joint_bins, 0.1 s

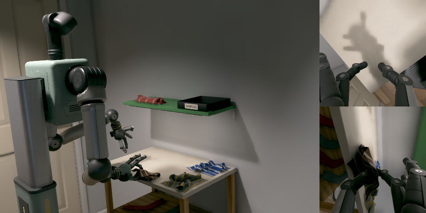R joints -9 18 -68 89 66 -2 18, 418 -69 53, 98 3 -21, 21 1 98, 0, tips 0 -8 145, 23 77 145, 0 10 148, -23 78 145. L joints -1 4 -10 111 0 -89 51, 519 188 103, 34 0 -94, -71 -65 -26, 25, tips 0 22 145, 23 -103 129, 0 -20 147, -23 -103 129. Torso joints 846. Base. Camera -614 -1416 701, 66 73 -18, 74 -67 -6

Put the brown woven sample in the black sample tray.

129 132 130 141 125 115 120 0 128 128 128 128 128 128 128 128 128 128 128 128 128 128 128 128 128 128 128 49 128 128 128 128 128 128 128 128 128 128 128 128 128 128 128 128
